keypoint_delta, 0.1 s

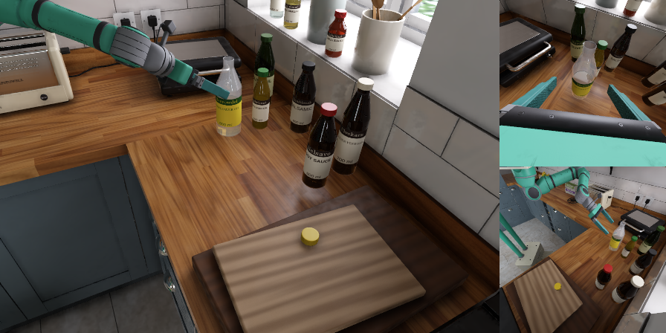R -103 486 925, 55 62 57, 72 0 -69, 128. Camera 1589, 2 65 76, 100 -3 0

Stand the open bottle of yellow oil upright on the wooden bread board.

R519516516512501489487501513
